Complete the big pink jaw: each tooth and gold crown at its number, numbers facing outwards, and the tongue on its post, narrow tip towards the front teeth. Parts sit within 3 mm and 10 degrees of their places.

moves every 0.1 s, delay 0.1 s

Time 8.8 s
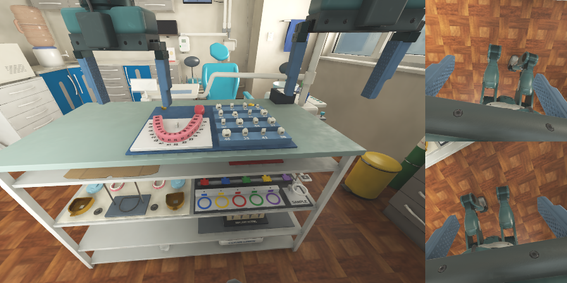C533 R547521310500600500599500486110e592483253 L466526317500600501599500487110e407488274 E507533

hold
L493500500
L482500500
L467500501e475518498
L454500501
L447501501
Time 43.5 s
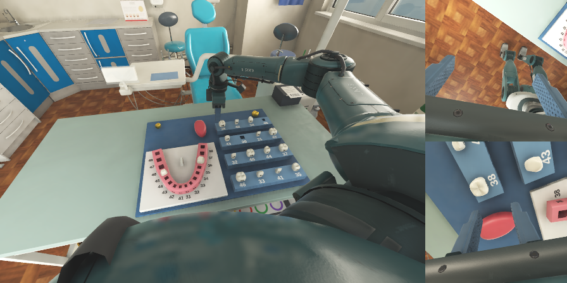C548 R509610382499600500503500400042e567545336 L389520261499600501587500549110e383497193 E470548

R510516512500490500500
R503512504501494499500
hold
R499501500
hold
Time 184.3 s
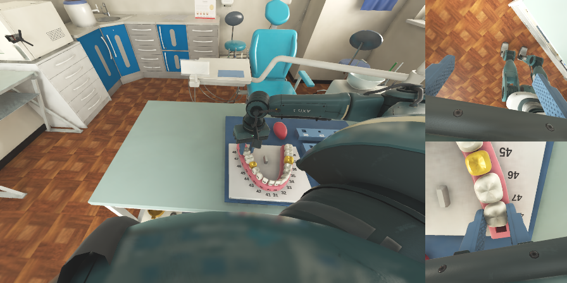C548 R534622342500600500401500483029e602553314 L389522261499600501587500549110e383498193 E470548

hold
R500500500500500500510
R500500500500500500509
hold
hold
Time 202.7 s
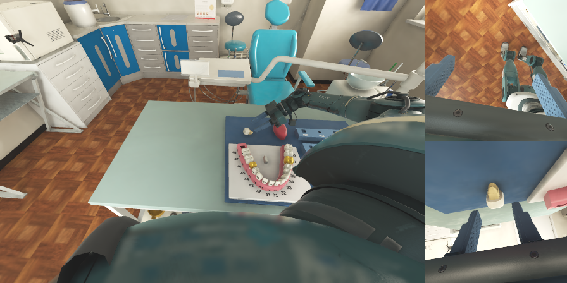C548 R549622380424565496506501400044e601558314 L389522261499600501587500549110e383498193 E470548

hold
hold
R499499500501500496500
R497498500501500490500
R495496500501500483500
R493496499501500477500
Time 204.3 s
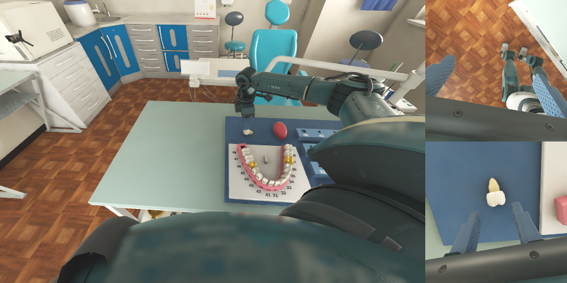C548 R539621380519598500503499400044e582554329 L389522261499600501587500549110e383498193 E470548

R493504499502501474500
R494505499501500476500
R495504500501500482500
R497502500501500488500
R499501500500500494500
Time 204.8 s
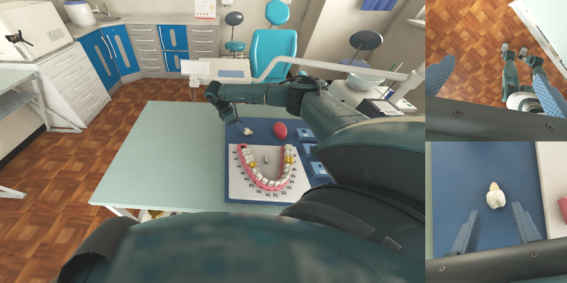C548 R536623380560580501501500400044e559558335 L389522261499600501587500549110e383498192 E470548

R499501499500500498500
hold
R500500500
R501501500e503504500 Le502504501
R505504500499500500500
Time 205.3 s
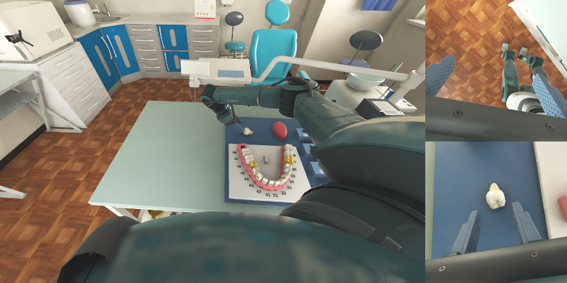C548 R535623379564576501501501400044e556559335 L389522261499600501587500549110e383498193 E470548

R508509500
R510512501
R512514500499500500500
R510512500
R508509500
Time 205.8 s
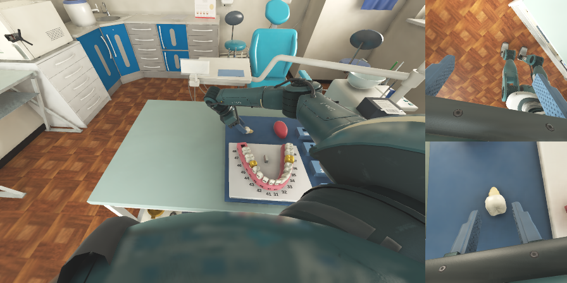C548 R539626380564576500501499400044e558560335 L389520261499600501587500549110e384497193 E470548

R506507500
R506506500
R503504500
hold
hold
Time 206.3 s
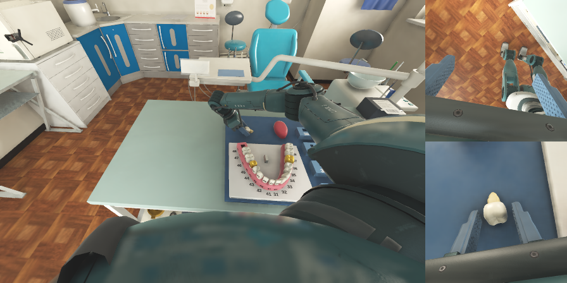C548 R543630379564577500501499400044e560561334 L389520261499600501587500549110e384497193 E470548

R500500500500500500474
hold
hold
hold
hold
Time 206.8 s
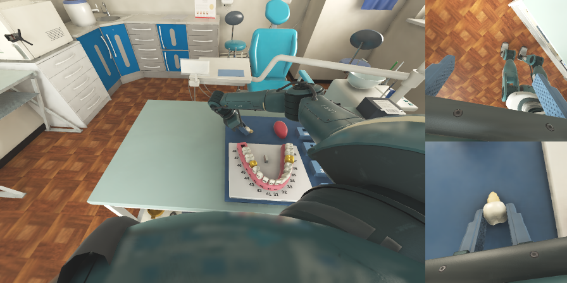C548 R543630379564577500501499400028e560561334 L389520261499600501587500549110e384497193 E470548

hold
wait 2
R500490500
R500481500499499500500
R500478500494492500500
R500479501488483499500
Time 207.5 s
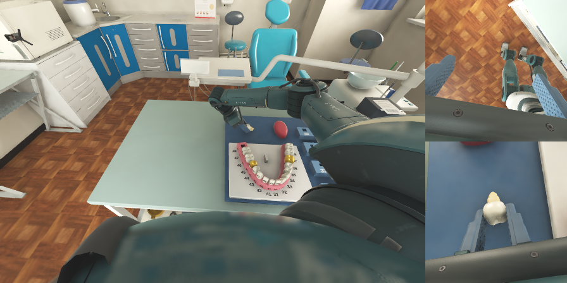C548 R543625379564577500504497400028e561559334 L389520261499600501587500549110e384497193 E470548

R499481500484478500500
R499482499482476502500
R499484497482476503500
R498485495482477504500
R497486493481477506500
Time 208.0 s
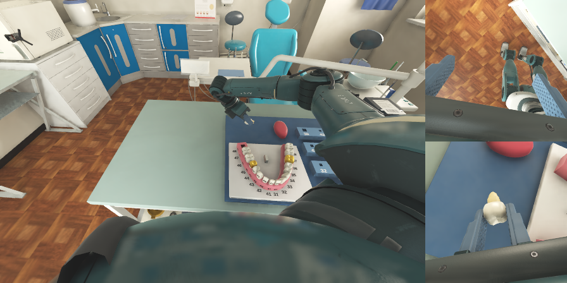C548 R542615379561579503544470416028e566553335 L389520261499600501587500549110e384497193 E470548

R496487491481478508500
R495490488481479509500
R494493485481479511500
R493495484481480512500
R493497482480481513500
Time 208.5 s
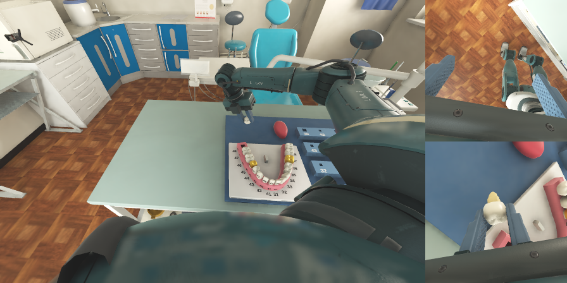C548 R539610372545589496579458455028e574549333 L389520261499600501587500549110e384497193 E470548

R493499481480483514500
R493501480480484516500
R493501480480485517500
R493501480480486518500
R492501480480488518500
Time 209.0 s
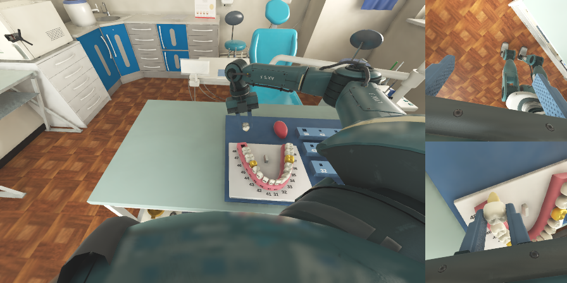C548 R535609362522594473597476496028e580549330 L389520261499600501587500549110e384497193 E470548

R493503481481489517500
R496507486487493513500
R498510492493497507500
R499507496
R499503499
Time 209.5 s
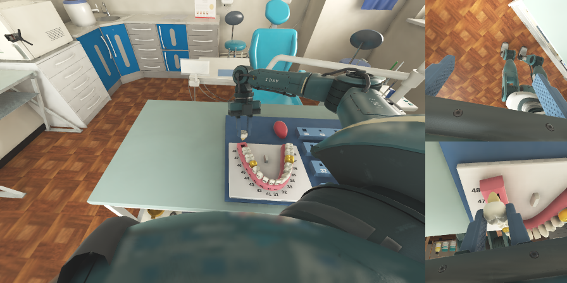C548 R533612354506588452599500513028e582552329 L389520261499600501587500549110e384497193 E470548

hold
R500500500500500500500
hold
R501500498
R501501495
R501502494
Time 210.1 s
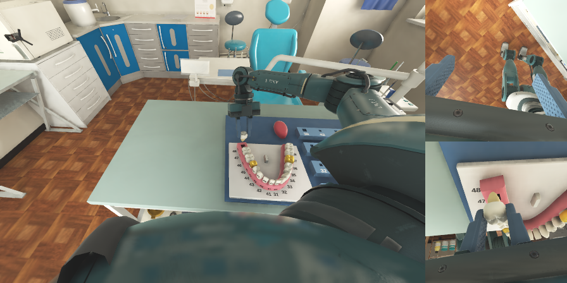C548 R533613354506588453599500513028e582552329 L389520261499600501587500549110e384497193 E470548

R501502494
R501501495
R501501495
R501501494
R500501494500499500500
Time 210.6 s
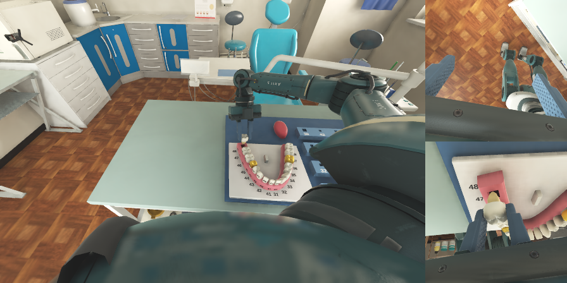C548 R533614351506588453599500513028e584553328 L389520261499600501587500549110e384497193 E470548

R500502495
R500504497
R500505500
R500506501
R500506500
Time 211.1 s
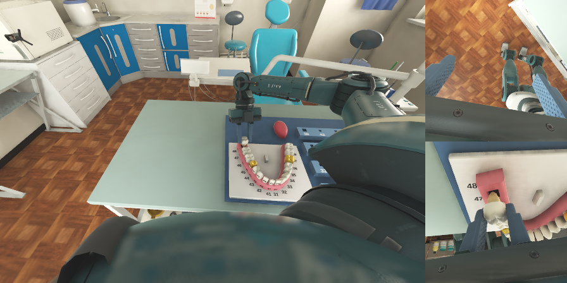C548 R533615349506588453599500514028e585553327 L389520261499600501587500549110e384497193 E470548

R500506500
R500505500
R500505500
R500506500
R500506500
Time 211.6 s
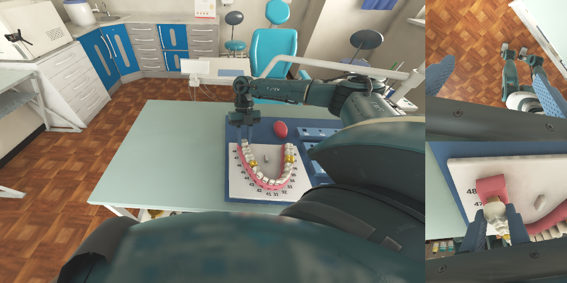C548 R533619349506588452599500514028e584554327 L389520261499600501587500549110e384497193 E470548

R500506500
R500505500
R500503500
hold
hold
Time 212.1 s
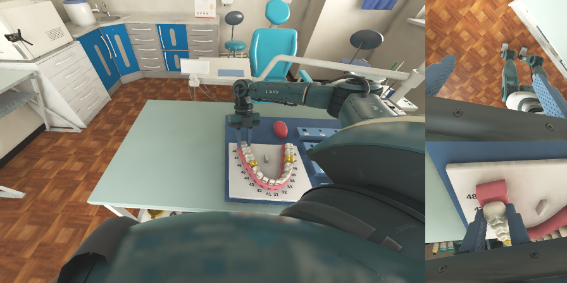C548 R533621349506588453599500514028e584555327 L389520261499600501587500549110e384497193 E470548

R500500500500500500510
R500500500500500500509
hold
hold
hold
R500493500
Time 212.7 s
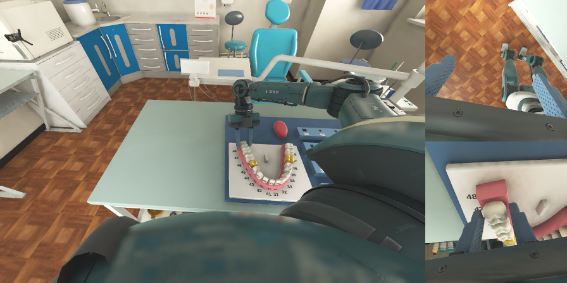C548 R533621349506588453599500514037e584555327 L389520261499600501587500549110e384497193 E470548

R501483501500500500538
R506472505501501500500
R514466509504502500500
R527475516507502500500
R539490523510503500500
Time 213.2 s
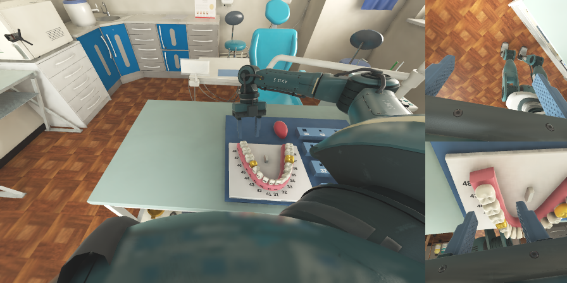C548 R537609352505590456599500512060e588551326 L389520261499600501587500549110e384497193 E470548

R545499527511504500500
R547501528511504500500
R546501528511503500500
R546501528512503500500
R547501528512503500500
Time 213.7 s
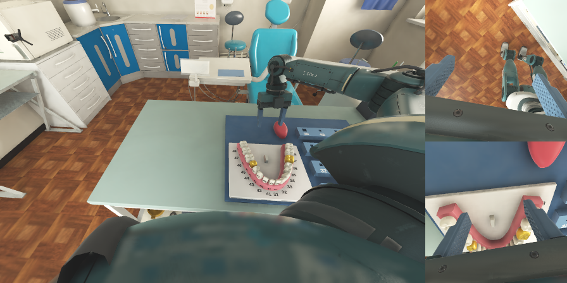C548 R562608366503597475600498505075e599547318 L389520261499600501587500549110e384497193 E470548

R546501527512503500500
R539511523511503501500
R530524518511503501500
R517527510509503501500
R506523505506502501500
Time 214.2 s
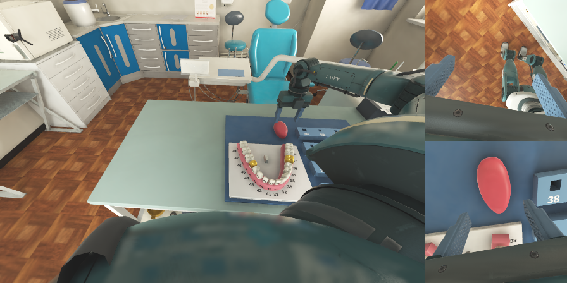C548 R582615377501600495600499499075e606545311 L389520261499600501587500549110e384497193 E470548

R500514501503501500500
R499505500
hold
hold
R498505505501500500494
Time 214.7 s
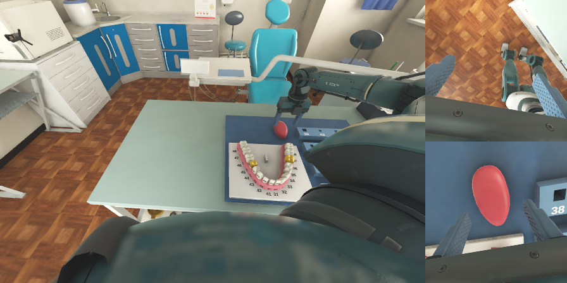C548 R583620378500600499600500497075e606546310 L389520261499600501587500549110e384497193 E470548

R497511510e492502509
R497519508
R499523503
R500522499
R500515500
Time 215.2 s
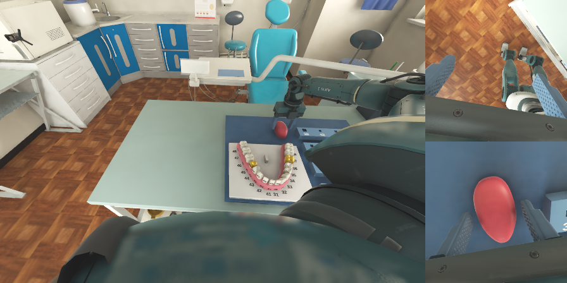C548 R582628381500600500600500497069e603548314 L389520261499600501587500549110e384497193 E470548

R500508500
hold
hold
hold
R500500500500500500496
hold
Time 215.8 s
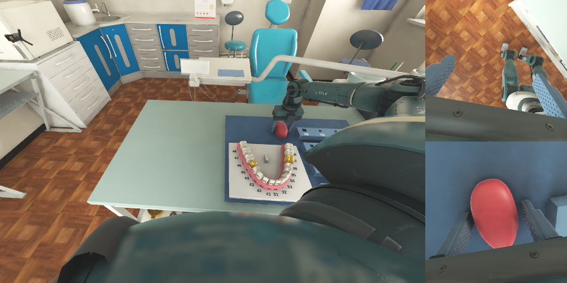C548 R582631381500600500600500497069e602549315 L389520261499600501587500549110e384497193 E470548

R500500500500500500496
hold
R500500500500500500496
hold
R500500500500500500496
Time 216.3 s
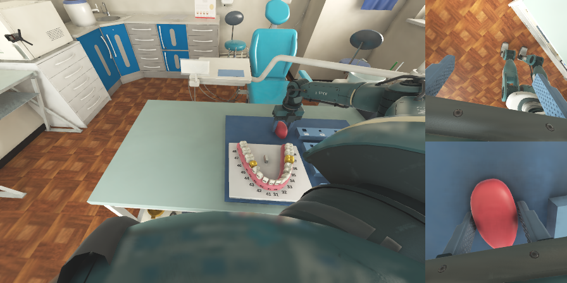C548 R582631381500600500600500497057e602549315 L389520261499600501587500549110e384497193 E470548

hold
R500500500500500500496
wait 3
R500489500
R500477500
R499463500
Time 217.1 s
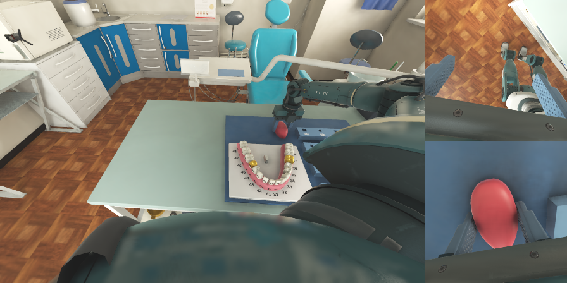C548 R582630381500600500600500497054e603549314 L389520261499600501587500549110e384497193 E470548

R498454497500501500500
R490458485
R481469471500501500500
R475482461500501501500
R472494456499502501500
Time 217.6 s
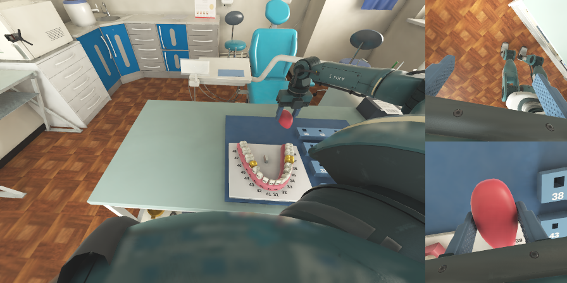C548 R578610374501600501600499496054e609543307 L389520261499600501587500549110e384497193 E470548

R470499453
R470500453
R470500453499501501500
R470503454499502501500
R477517464
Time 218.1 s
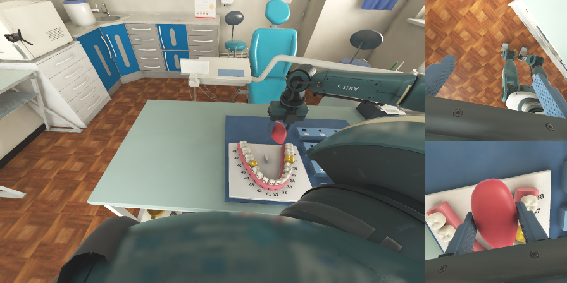C548 R562608350500600500600500494054e615539299 L389520261499600501587500549110e384497193 E470548

R485530476499501500500
R492532487
R497524496
R500513499
hold
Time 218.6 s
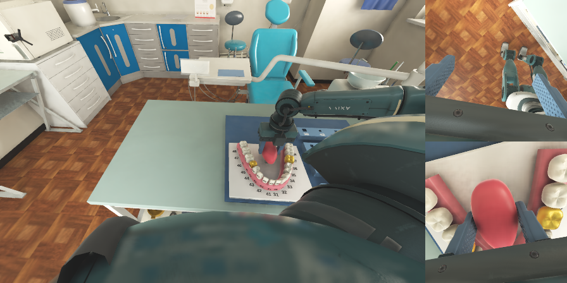C548 R555620339500600499600500492054e614541301 L389520261499600501587500549110e384497193 E470548

hold
hold
R500501500
R499503500
R499505500499501501500
R500506500
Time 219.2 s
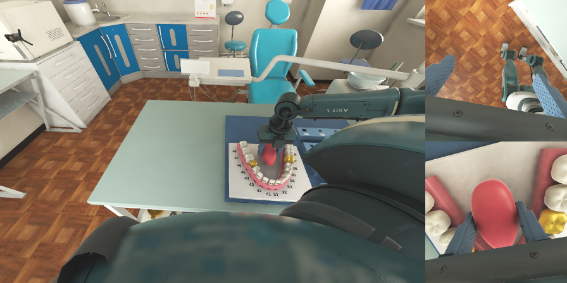C548 R554622339500600500600500492054e613541301 L389520261499600501587500549110e384497193 E470548

R500506499
R500505500
R500505500
R500506500
R500505500
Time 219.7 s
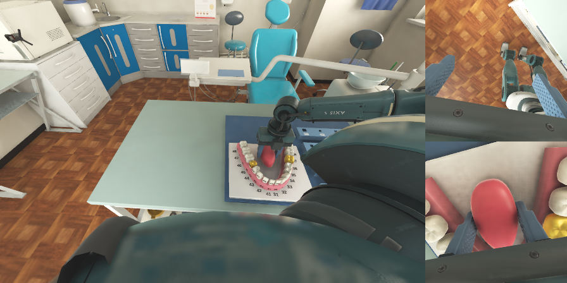C548 R554625339499600499600500491054e613542302 L389520261499600501587500549110e384497193 E470548

R500505500
R500506500
R500506500
R500505500
R500504500
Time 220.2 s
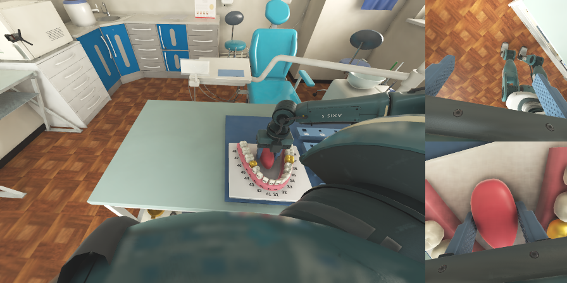C548 R554628339499600499600501491054e612543303 L389520261499600501587500549110e384497193 E470548

hold
R500500500
hold
hold
hold
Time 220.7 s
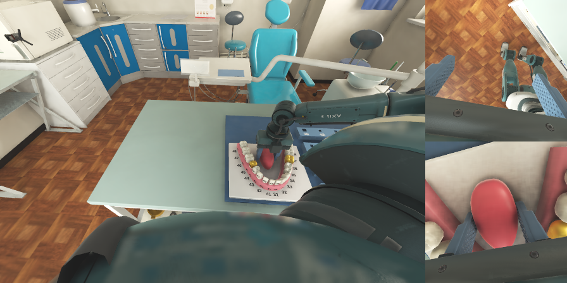C548 R554629339500600499600500491054e612543303 L389520261499600501587500549110e383497193 E470548

hold
hold
R500500500500500500510
R500500500500500500509
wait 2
R500498500
